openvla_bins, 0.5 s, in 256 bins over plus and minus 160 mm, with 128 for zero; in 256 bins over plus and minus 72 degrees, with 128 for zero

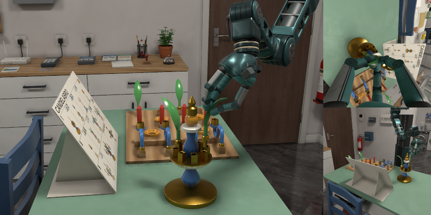R 121 -1 925, -58 79 20, -71 -61 37, 2, tips 0 -14 152, 6 3 151, -7 4 151. Base. Camera 571, -1 -95 -32

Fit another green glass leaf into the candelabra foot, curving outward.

126 138 132 128 127 127 27 128 128 128 128 128 128 127 127 127 128 128 128
